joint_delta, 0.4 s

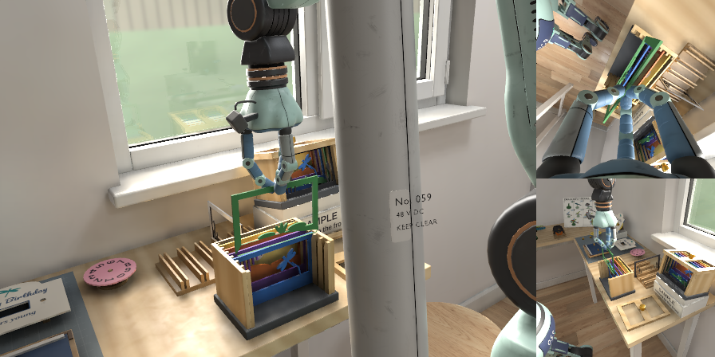R joints -33 -1 113 -5 61 17, 305 195 228, -4 -1 -100, 95 30 -4, 0, tips 0 -10 146, 6 4 146, -6 4 146. Torso joints 217. Base. Camera -315 333 461, 92 -19 -33, -22 -97 -6

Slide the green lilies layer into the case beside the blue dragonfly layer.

R492504508482487518506t500515491i483489487m518489487 B500500500
